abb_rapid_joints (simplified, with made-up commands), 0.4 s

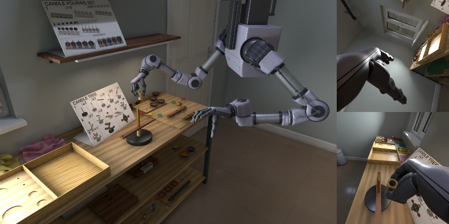R joints 32 -2 91 31 -93 -3, 601 -133 275, -17 39 -91, 92 39 0, 21, tips 15 26 124, 22 63 125, 5 62 126, -12 42 58, -28 40 52. L joints -51 28 135 -75 -40 68, 314 365 309, 59 54 -61, -77 13 -62, 96, tips 15 12 123, 26 -105 124, 5 -106 125, -16 -106 122, -40 -102 103. Torso joints 561. Base. Camera 568 1291 851, -9 -89 -44, -100 10 1
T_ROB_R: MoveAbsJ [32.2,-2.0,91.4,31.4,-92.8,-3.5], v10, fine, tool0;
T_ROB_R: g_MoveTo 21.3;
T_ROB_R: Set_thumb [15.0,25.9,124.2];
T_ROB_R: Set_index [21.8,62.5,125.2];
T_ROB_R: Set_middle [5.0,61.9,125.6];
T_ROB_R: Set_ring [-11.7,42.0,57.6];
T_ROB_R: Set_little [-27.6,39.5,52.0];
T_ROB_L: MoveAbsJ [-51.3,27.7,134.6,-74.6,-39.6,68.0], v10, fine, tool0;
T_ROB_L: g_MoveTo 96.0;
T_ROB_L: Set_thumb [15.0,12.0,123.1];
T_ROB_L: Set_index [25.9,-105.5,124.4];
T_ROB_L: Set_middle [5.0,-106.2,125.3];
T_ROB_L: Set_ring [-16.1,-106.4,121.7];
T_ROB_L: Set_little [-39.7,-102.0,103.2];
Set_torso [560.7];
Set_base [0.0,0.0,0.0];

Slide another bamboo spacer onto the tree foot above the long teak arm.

T_ROB_R: MoveAbsJ [37.0,-9.2,81.8,26.2,-90.2,-8.0], v200, fine, tool0;
T_ROB_R: g_MoveTo 6.9;
T_ROB_R: Set_thumb [15.2,33.8,122.6];
T_ROB_R: Set_index [21.9,58.5,124.2];
T_ROB_R: Set_middle [5.0,57.7,123.5];
T_ROB_R: Set_ring [-11.5,42.1,57.5];
T_ROB_R: Set_little [-27.3,39.2,52.2];
T_ROB_L: MoveAbsJ [-51.4,27.8,134.6,-74.5,-39.5,68.1], v10, fine, tool0;
T_ROB_L: Set_index [25.9,-105.4,124.4];
Set_base [0.0,0.2,0.0];
